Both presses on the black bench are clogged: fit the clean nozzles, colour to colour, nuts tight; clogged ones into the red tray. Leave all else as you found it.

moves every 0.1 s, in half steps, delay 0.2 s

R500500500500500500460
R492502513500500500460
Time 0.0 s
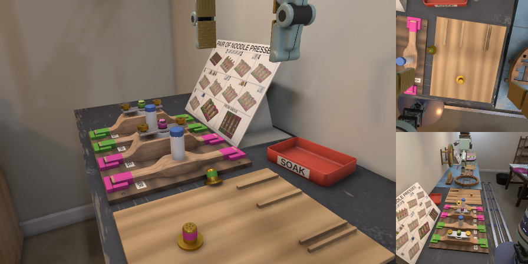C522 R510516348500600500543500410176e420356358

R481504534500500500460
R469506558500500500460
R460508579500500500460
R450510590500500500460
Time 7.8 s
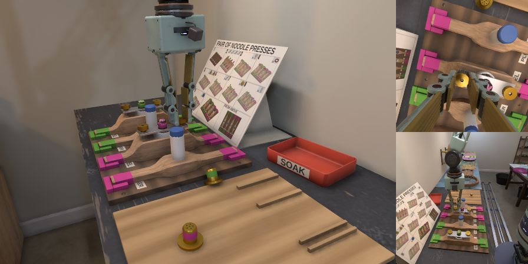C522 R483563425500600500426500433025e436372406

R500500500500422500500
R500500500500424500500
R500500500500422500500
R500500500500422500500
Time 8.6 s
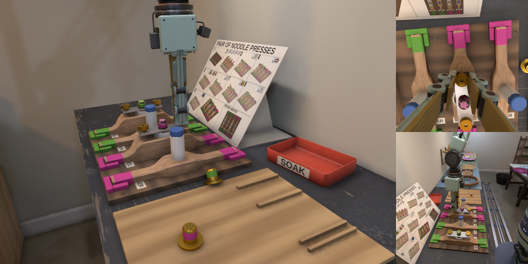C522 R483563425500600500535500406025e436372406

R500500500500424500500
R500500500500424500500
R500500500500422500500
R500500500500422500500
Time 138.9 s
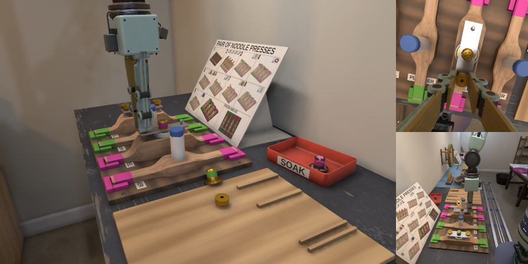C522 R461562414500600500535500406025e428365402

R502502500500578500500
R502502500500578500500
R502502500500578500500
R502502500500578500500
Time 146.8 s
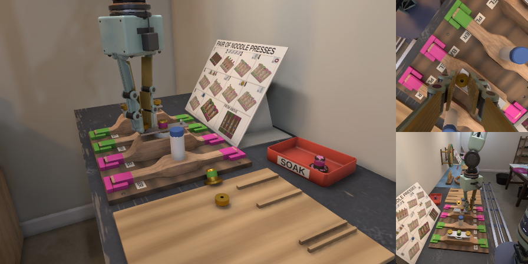C522 R461562414500600500567500574025e428365402

R500500500500580500500
R500500500500580500500
R500500500500578500500
R502500500500578500500
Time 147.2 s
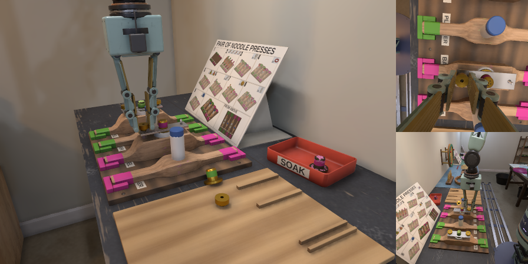C522 R461562414500600500598500522025e428365401

R502500500500578500500
R500500500500576500500
R500500500500576500500
R500500500500576500500
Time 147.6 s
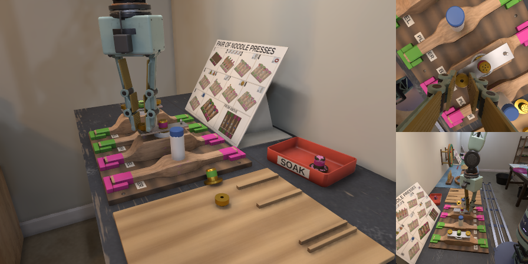C522 R461562414500600500593500462025e428365401

R500500500500576500500
R500500500500578500500
R500500500500580500500
R500500500500580500500
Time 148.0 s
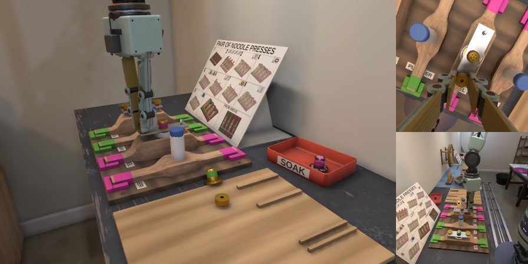C522 R461562414500600500556500417025e428365401

R502500500500578500500
R500500500500578500500
R500500500500578500500
R500500500500576500500
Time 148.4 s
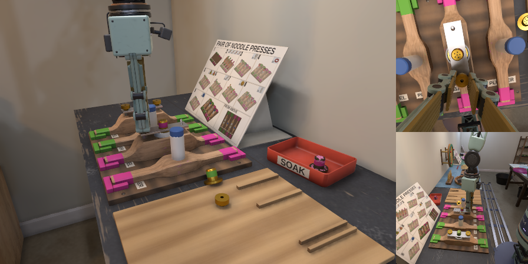C522 R461562414500600500497500400025e428365401

R500500500500576500500
R500500500500578500500
R500500500500580500500
R500500500500580500500
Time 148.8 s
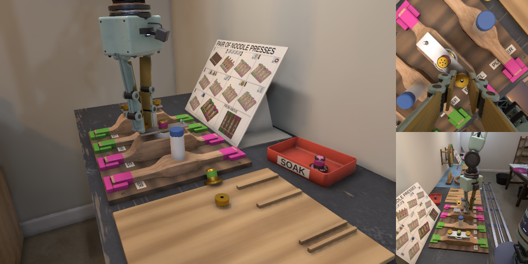C522 R461562414500600500441500419025e428365402

R500500500500578500500
R500500500500578500500
R500498500500578500500
R500498500500576500500
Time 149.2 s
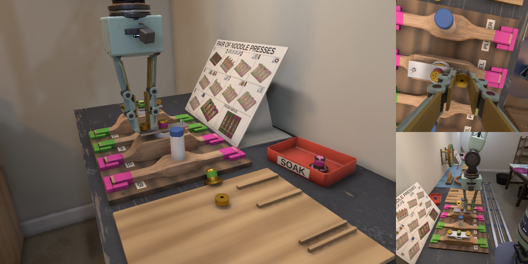C522 R461562414500600500405500468025e428365402

R500498500500576500500
R500500500500576500500
R500500500500572500500
R500498500500566500510
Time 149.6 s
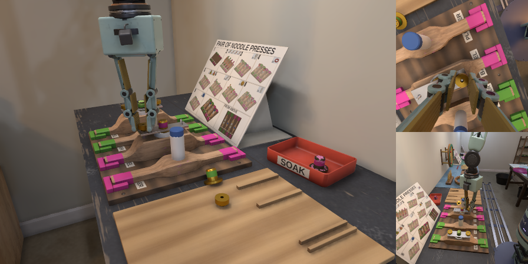C522 R461562414500600500404500526025e428365402

R500498500500544500500
hold
R500500500500502500500
hold
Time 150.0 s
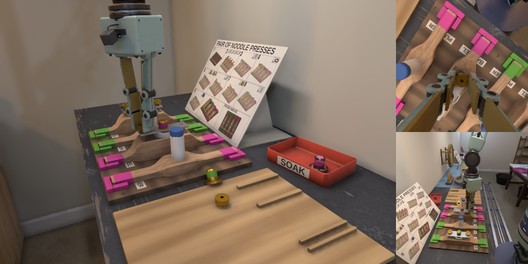C522 R461562414500600500422500563035e428365402

R500500500500480500500
R500500500500454500500
R500500500500436500500
R500500500500426500500
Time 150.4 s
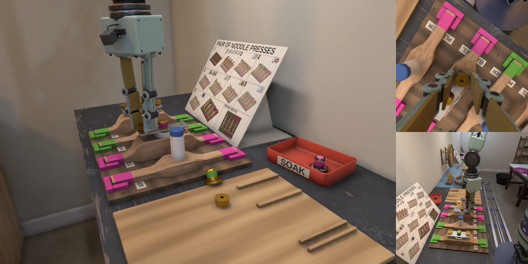C522 R461562414500600500416500554035e428365402

R500500500500424500500
R500500500500424500500
R500500500500422500500
R500500500500422500500
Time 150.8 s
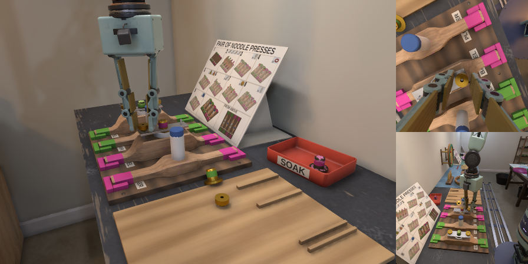C522 R461562414500600500400500500035e428365402

R500500500500422500500
R500500500500422500500
R500500500500422500500
R500500500500422500500
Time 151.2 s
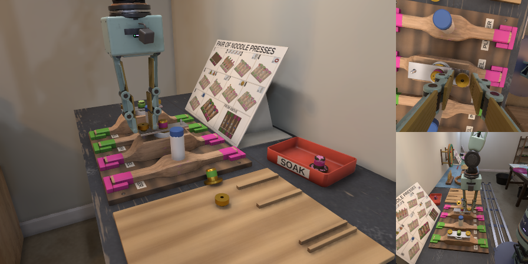C522 R461562414500600500418500443035e428365402

R500500500500422500500
R500500500500422500500
R500500500500424500500
R500500500500424500500
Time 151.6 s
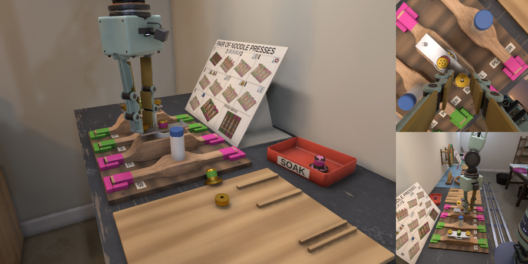C522 R461562414500600500465500406035e428365401

R500500500500422500500
R500500500498422500500
R500500500498424500500
R500500500500422500500
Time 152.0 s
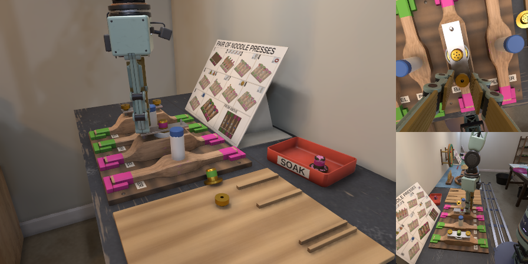C522 R461562414500600500524500403035e428365402

R500500500500420500500
R500500500500422500500
R500500500500422500500
R500500498500422500500
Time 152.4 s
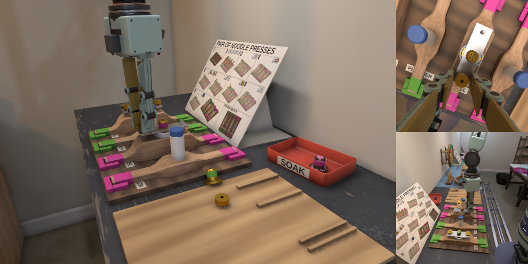C522 R461562414500600500575500434035e428365402

R500500500500424500500
R500500500500424500500
R500500500500424500500
R500500500500422500500
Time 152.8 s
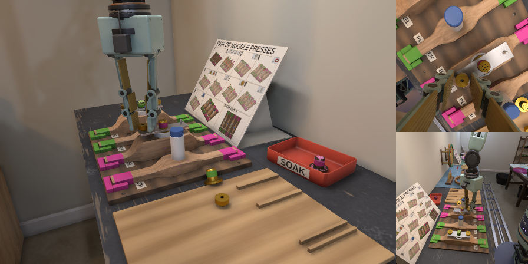C522 R461562414500600500599500488035e428365402

R502500500500422500500
R500500500500422500500
R500500500500422500500
R500500500500422500500
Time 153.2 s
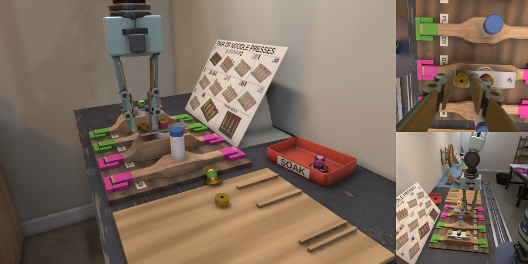C522 R461562414500600500588500547035e428365401

R500500500500422500500
R500500500500422500500
R500500500500424500500
R500500500500426500500
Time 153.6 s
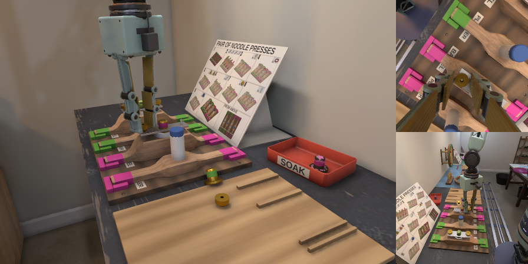C522 R461562414500600500545500589035e428365402

R500500500500432500500
R500500500500450500500
R500500500500476500500
hold
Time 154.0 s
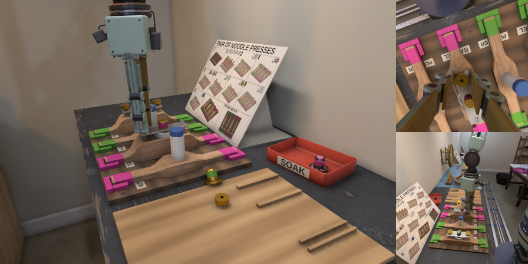C522 R461562414500600500493500600035e428365402

hold
R500500500500502500481
hold
hold
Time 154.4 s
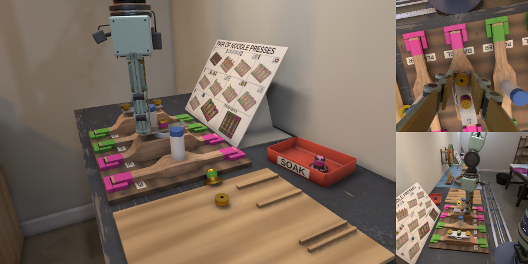C522 R461562414500600500487500599035e428365402

hold
hold
hold
hold
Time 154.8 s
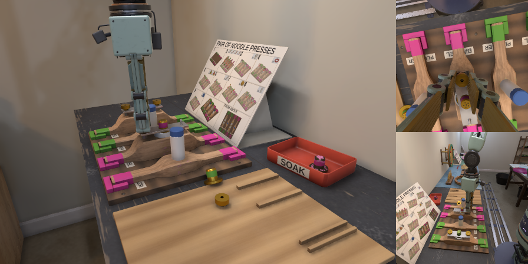C522 R461562414500600500487500599025e428365402

hold
R500500500500526500500
R500500500500554500500
R500500500500568500500
R500500500500574500500
R500500500500576500500
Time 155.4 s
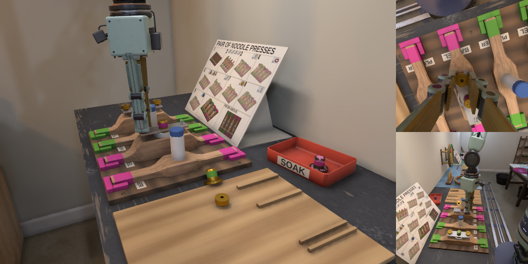C522 R461562414500600500514500599025e428365402

R500500500500578500500
R500500500500578500500
R500500500500576500500
R500500502500578500500
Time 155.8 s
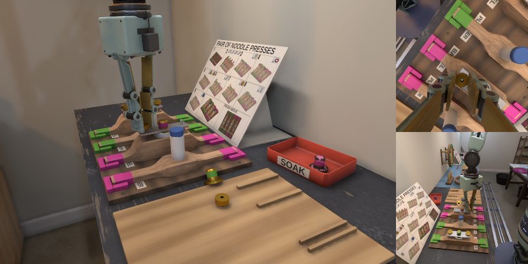C522 R461562414500600500568500574025e429365401

R500500502500580500500
R500500500500580500500
R500500500500578500500
R500500500500576500500
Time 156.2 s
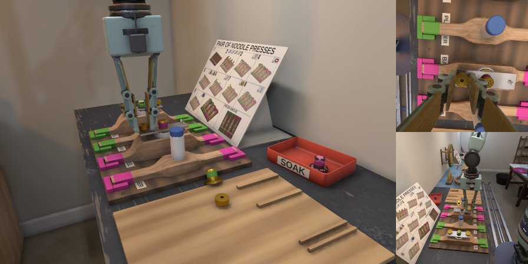C522 R461562414500600500598500522025e428365402

R502500500500576500500
R502500500500578500500
R502500500500578500500
R502500500500576500500
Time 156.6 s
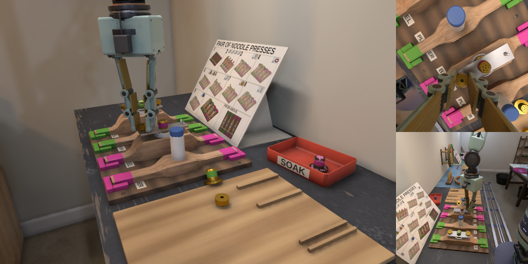C522 R461562414500600500593500463025e428365401

R502500500500576500500
R502500502500578500500
R502500502500580500500
R502500500500580500500
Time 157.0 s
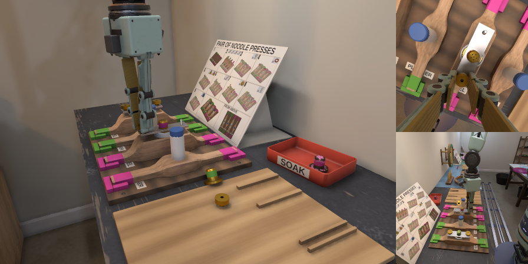C522 R461563414500600500555500417025e428365402

R502500500500578500500
R502500500500576500500
R502500502500576500500
R502500502500578500500
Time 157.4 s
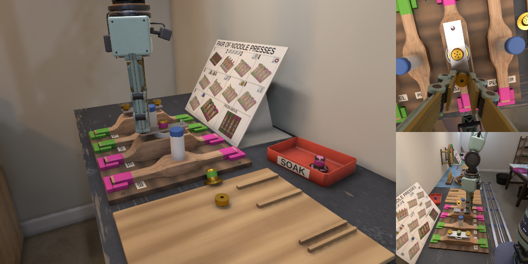C522 R461563414500600500497500400025e428365402

R502500500500578500500
R502500500500576500500
R502500500500578500500
R500500500500580500500
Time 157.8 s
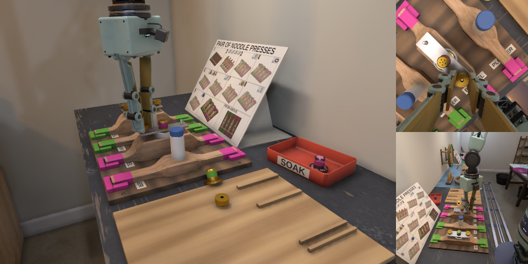C522 R461563414500600500441500419025e429365402

R500500500500580500500
R500500500500578500500
R500500500500576500500
R500500500500576500500
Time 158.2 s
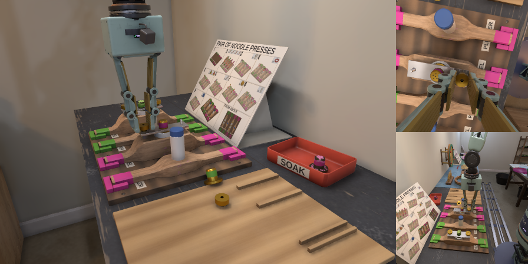C522 R461563414500600500405500468025e429365402

R500500500500578500500
R500500500500578500500
R500500500500572500500
R500500500500564500510
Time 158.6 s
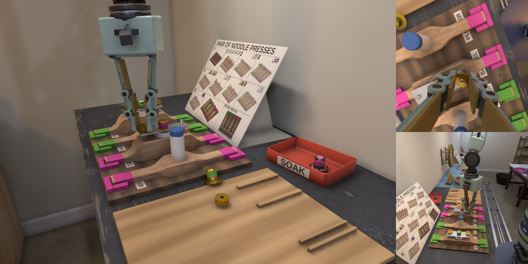C522 R461563414500600500404500527025e429365402

R500500500500542500500
R500500500500516500500
hold
hold
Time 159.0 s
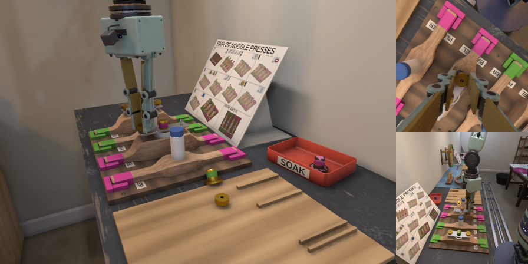C522 R461563414500600500422500562035e429365402

R500500500500480500500
R500500500500456500500
R500500500500436500500
R500500500500426500500
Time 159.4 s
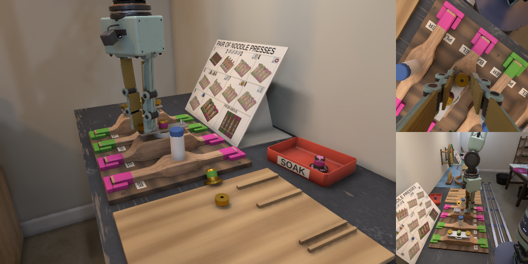C522 R461563414500600500416500554035e429365402

R500500500500424500500
R500500500500424500500
R500500500500422500500
R500500500500422500500
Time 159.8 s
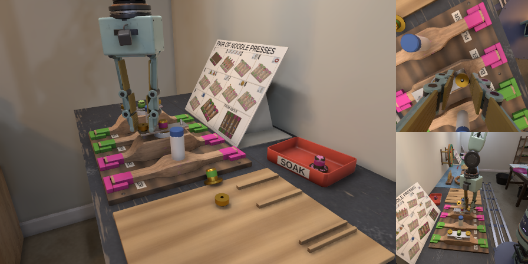C522 R461563414500600500400500501035e429365402

R500500500500422500500
R500500500500422500500
R500500500500420500500
R500500500500422500500
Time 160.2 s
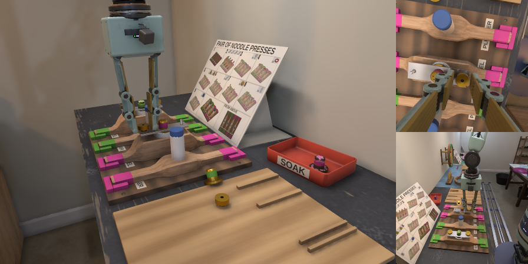C522 R461563414500600500418500443035e429365402

R500500500500422500500
R500500500500422500500
R500500500500424500500
R500500500500424500500
